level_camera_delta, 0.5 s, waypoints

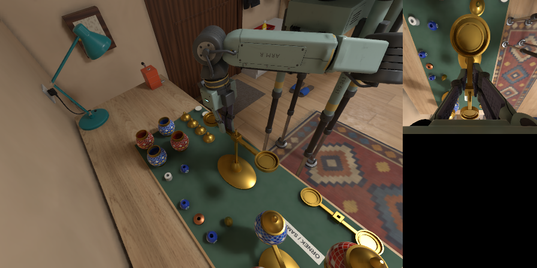R 15 429 400, 9 99 -11, 79 0 61, 12. Base. Camera 664, -11 75 65, 99 14 0

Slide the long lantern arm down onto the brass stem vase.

R500571500499500500494 B500500500
